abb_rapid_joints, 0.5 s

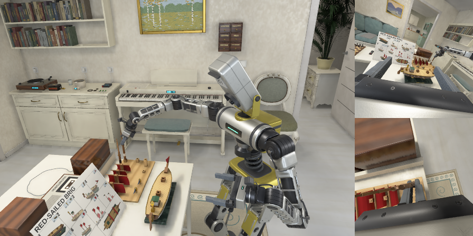R joints 83 75 -94 71 -108 55 41, 511 -606 925, 40 -30 -87, -60 -80 0, 8. L joints -3 24 33 136 -84 73 -26, 374 218 1103, 62 -78 -7, -77 -62 13, 110. Torso joints 420. Base. Camera 808 814 1725, -40 -81 -42, -89 46 -4
T_ROB_R: MoveAbsJ [82.5,74.6,-93.6,70.8,-107.6,55.0,40.7], vmax, fine, tool0;
T_ROB_R: g_MoveTo 7.9;
T_ROB_L: MoveAbsJ [-2.9,23.6,32.6,135.5,-83.7,73.3,-26.2], vmax, fine, tool0;
T_ROB_L: g_MoveTo 110.0;
Set_torso [420.4];
Set_base [0.0,0.0,0.0];

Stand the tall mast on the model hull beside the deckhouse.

T_ROB_R: MoveAbsJ [87.4,76.3,-90.5,76.6,-109.5,63.7,42.3], vmax, fine, tool0;
T_ROB_R: g_MoveTo 0.0;
Set_base [-0.2,0.0,0.0];
